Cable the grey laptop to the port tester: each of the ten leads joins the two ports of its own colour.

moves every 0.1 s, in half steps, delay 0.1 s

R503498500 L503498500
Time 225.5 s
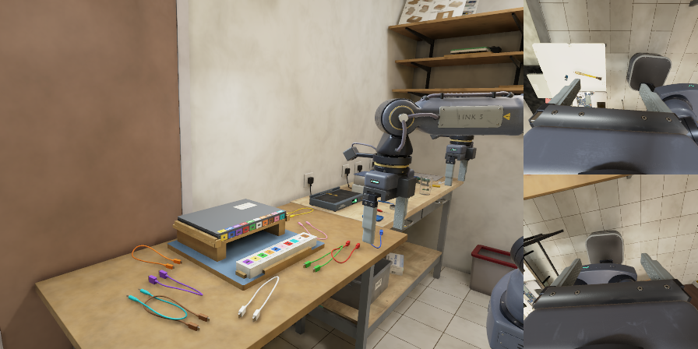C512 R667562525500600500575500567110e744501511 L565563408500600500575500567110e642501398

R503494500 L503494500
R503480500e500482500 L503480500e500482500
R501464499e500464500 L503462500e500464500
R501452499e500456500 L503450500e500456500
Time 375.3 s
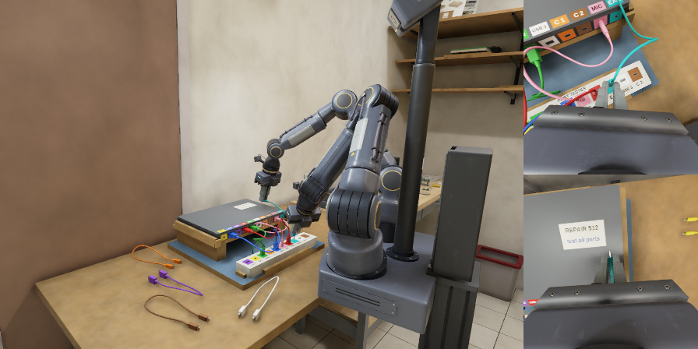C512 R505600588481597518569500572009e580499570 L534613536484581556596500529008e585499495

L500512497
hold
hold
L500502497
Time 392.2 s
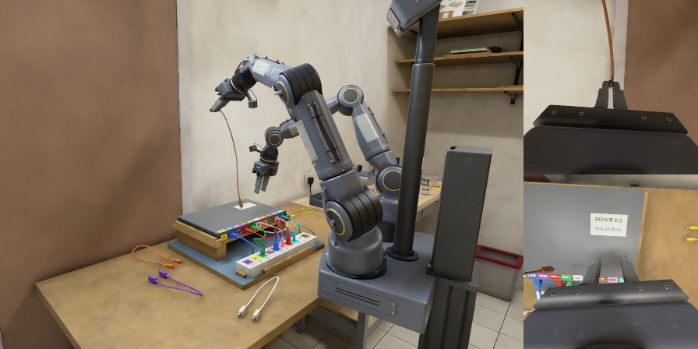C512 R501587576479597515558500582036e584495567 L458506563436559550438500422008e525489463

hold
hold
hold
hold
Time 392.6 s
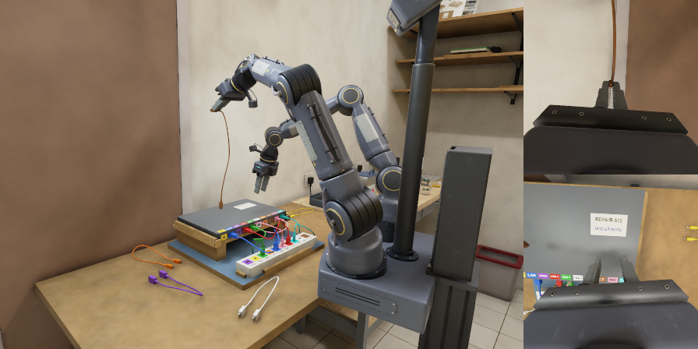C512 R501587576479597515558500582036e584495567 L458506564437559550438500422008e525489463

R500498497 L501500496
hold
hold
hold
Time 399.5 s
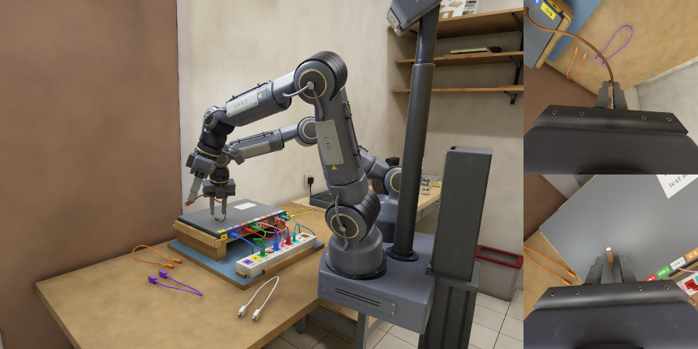C512 R463602542492597525595500533030e543523537 L453567475466594499503500400008e533486431

R501520501
R503510500500500500470
hold
hold
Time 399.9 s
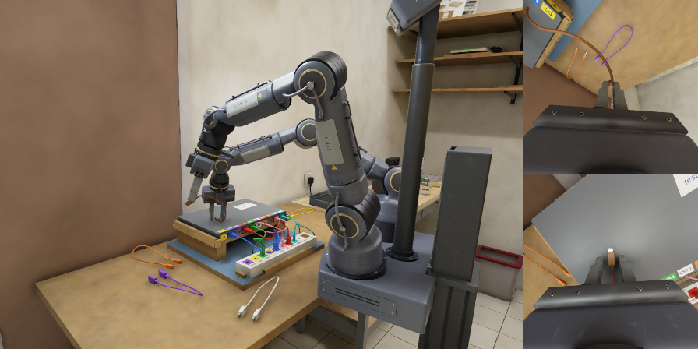C512 R463605542492597524594499534030e542524537 L453567475466594499503500400008e533486431

hold
hold
hold
hold
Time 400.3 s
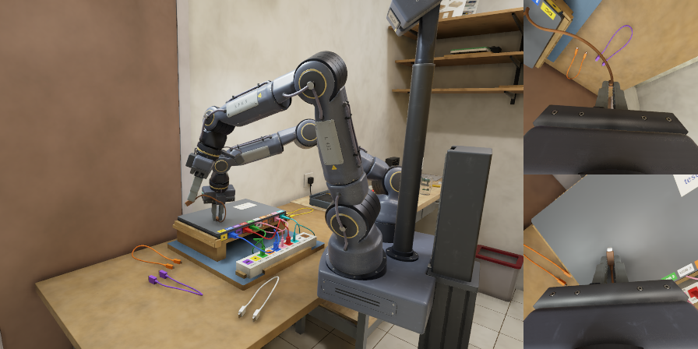C512 R463605542492597524594499534012e542524537 L453567475466594499503500400008e533486431

hold
hold
hold
R506498503
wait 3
R513480512499496501500 L528504526508496494500
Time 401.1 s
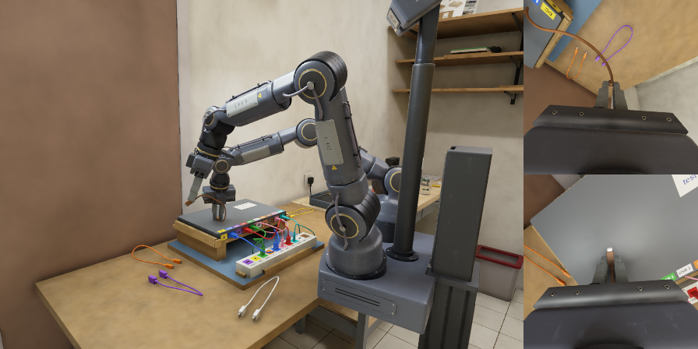C512 R463605542492597524594499534012e542524537 L453567475466594499503500400008e533486431

R526464527499490501500 L556510555517492488500
R547468552500480500500e543446551 L577512575522490485500
R566488573500472500500e555442568 L591514588526488481500
R572498581500470500500e560446570 L595516592526486478500
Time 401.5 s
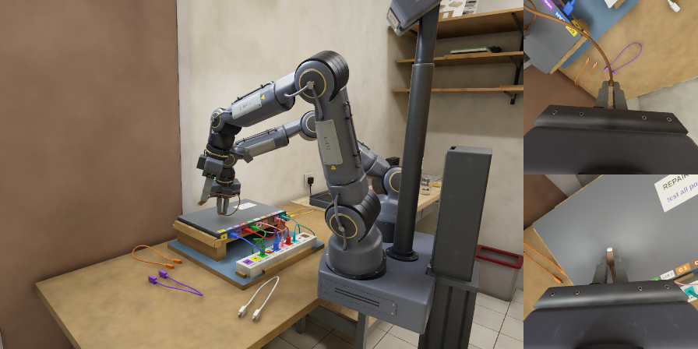C512 R468600548489597524591500542012e548516543 L463569485473596508508510401008e534485431

R573498580500470500500e562456566 L596518590526486475500
R573498580500468500500e564462566 L599518587525486474500
R570498577500470500500e563472562 L600516583520484472500
R559496563501476499500 L605516581517482470500
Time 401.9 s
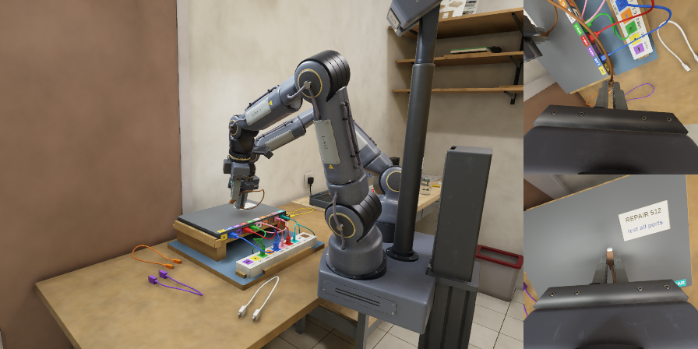C512 R484600565484597520578500562012e562505558 L484573504488596524522526406008e533485432

R543498545501482499500 L606518577516482468500
R521498522 L604518573514482467500
R507500507500498500500 L608520571512480464500
L610520567507480463500e483502547
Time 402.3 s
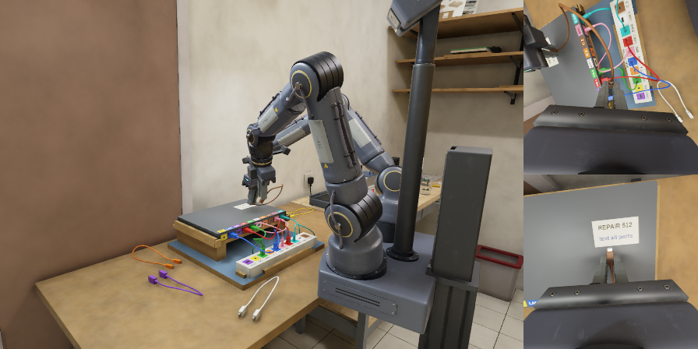C512 R493600576481597518569500572012e571502565 L510578524510593535545528415008e529486440

L611518563504480463500
L611518560502480463500
L611522560499480460500
L597534555499480463500
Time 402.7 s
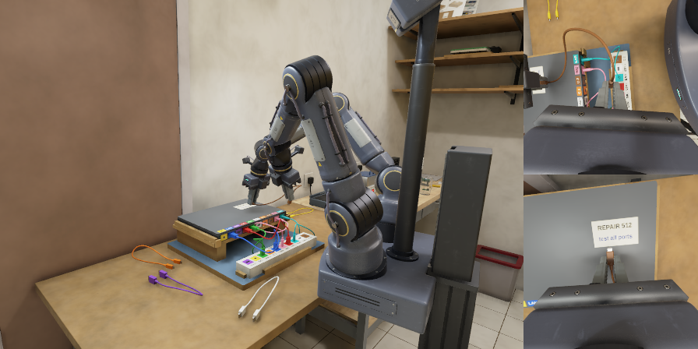C512 R493600576481597518569500572012e571502565 L531582536527588540561516423008e527486448

R503498500 L575548546499484472500
L544564533501490482500
L513574521
L495578511
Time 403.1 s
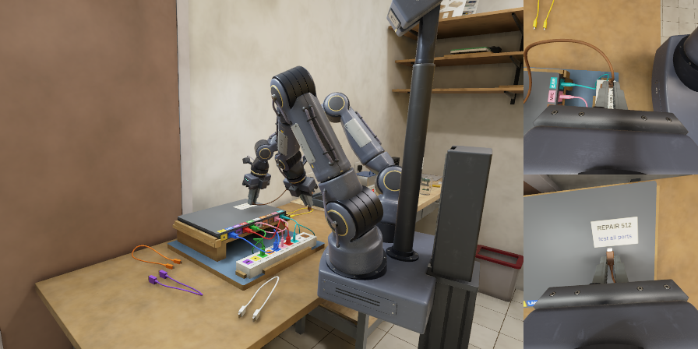C512 R493600576481597518569500572012e571502565 L548592546540581542572500430008e519492463

L490576507500500500500
L492560506
L494544503
L497528503
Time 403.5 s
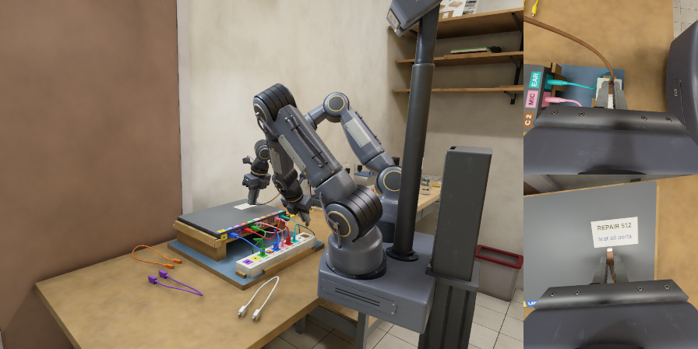C512 R493600576481597518569500572012e571502565 L546608548541581542572500431008e510502473

L499514501
L500506500
hold
hold
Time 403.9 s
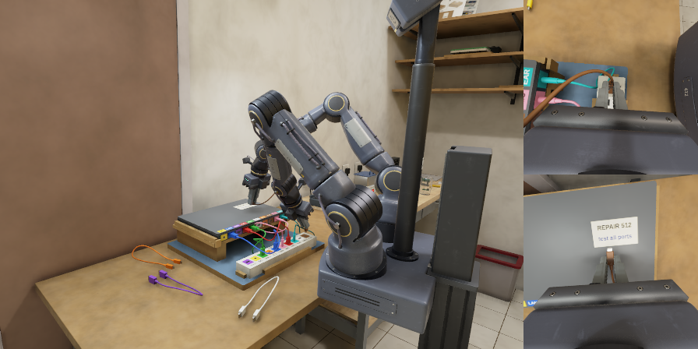C512 R493600576481597518569500572012e571502565 L546613549541581542572500431008e507505476

hold
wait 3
R500498497 L500498497
hold
hold
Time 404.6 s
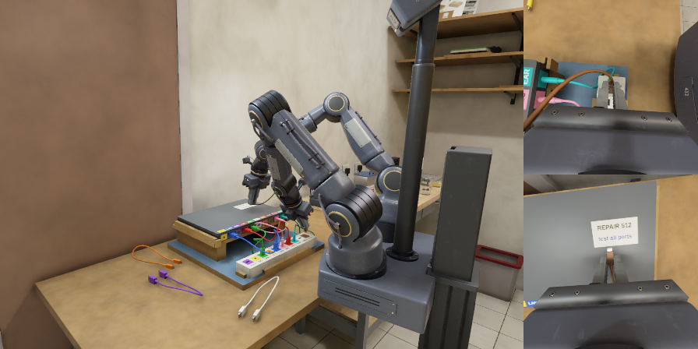C512 R493600576481597518569500572012e571502565 L545613548541581542572500431008e507505476

L501500499
hold
L501502499
L501508499
L500516500
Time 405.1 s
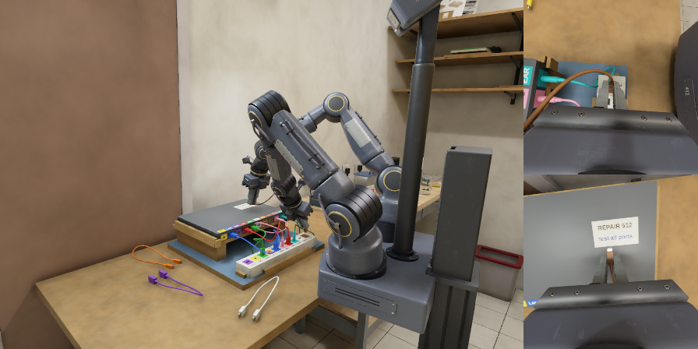C512 R493600576481597518569500572012e571502565 L545614548541581542572500431008e506505476

L500522500
L501522499
hold
L501508499
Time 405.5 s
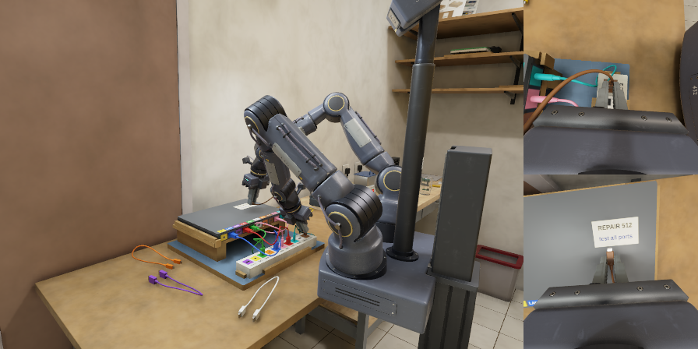C512 R493600576481597518569500572012e571502565 L545617548541580543572500431008e504508477

hold
hold
L501510499
L500514497
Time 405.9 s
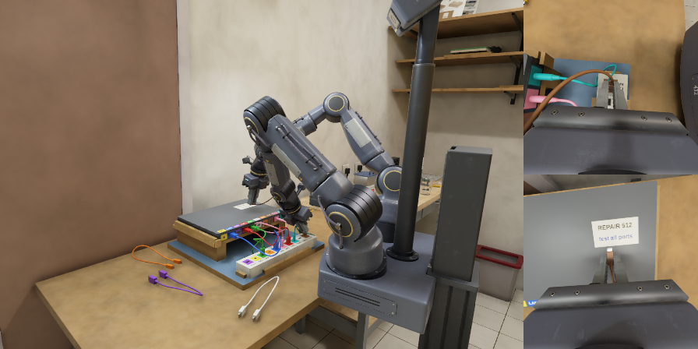C512 R493600576481597518569500572012e571502565 L545617548541580543572500431008e504509477

L500516497
L500520497
hold
R500500500
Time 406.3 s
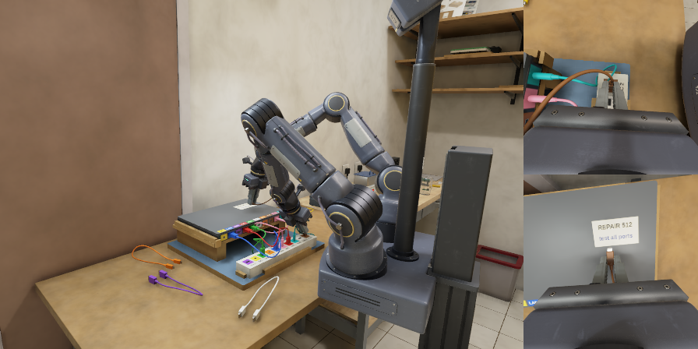C512 R493600576481597518569500572012e571502565 L545618548542580544572500431008e502510477

hold
hold
L501512499499500501500
L501504499500500500512
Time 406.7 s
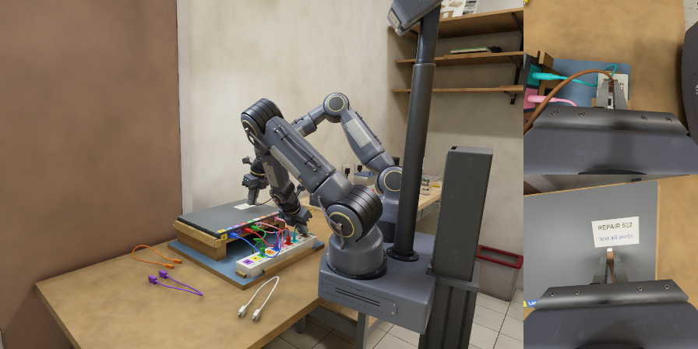C512 R493600576481597518569500572012e571502565 L545618548542579544572500430008e502510477

L501502499
hold
hold
hold
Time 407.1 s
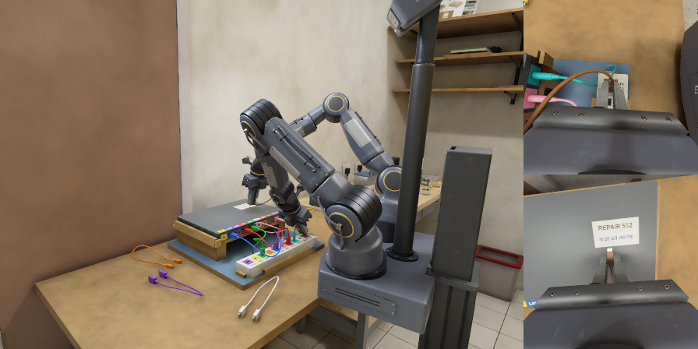C512 R493600576481597518569500572012e571502565 L545618548542579544572500430014e502511477

hold
hold
hold
L501496499
L494476492
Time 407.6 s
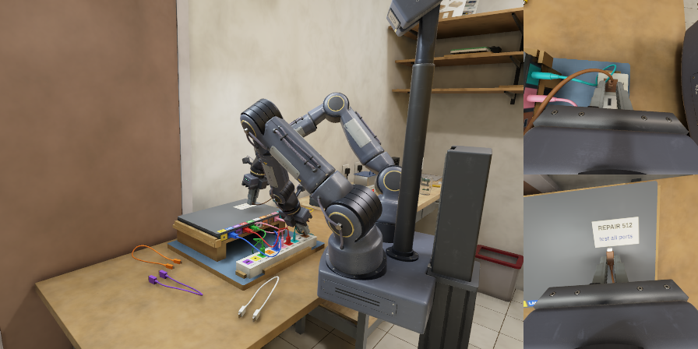C512 R493600576481597518569500572012e571502565 L545618548542580544572500431020e502510477

L487454482
L482438475e527452451
L481438474e530454451
L488460483
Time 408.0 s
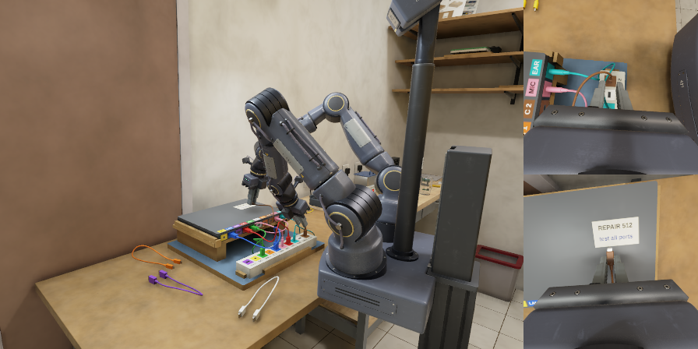C512 R493600576481597518569500572012e571501565 L541606544542579544572500431020e507501467

hold
L500500500
hold
hold
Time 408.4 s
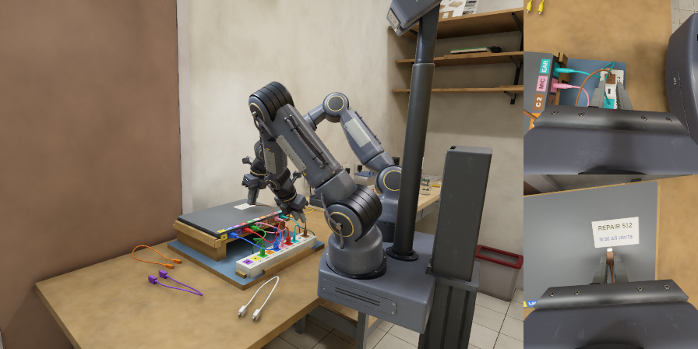C512 R493600576481597518569500572012e571502565 L540605543542579544572500430020e508500465

L501496499
L500494497
L498490496
L497490494
L497490494
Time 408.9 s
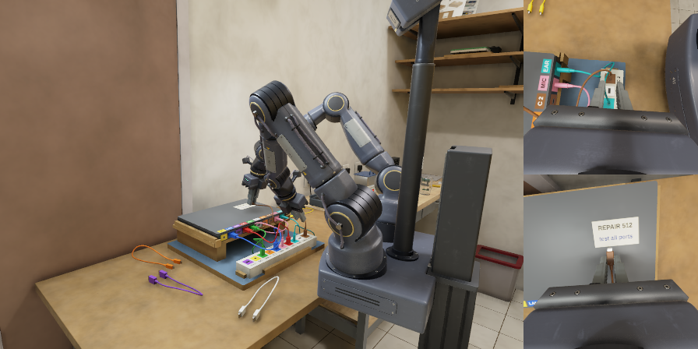C512 R493600576481597518569500572012e571502565 L540603543542579544572500431020e508499464

L497490494
L497488494
L497488494
L500490494
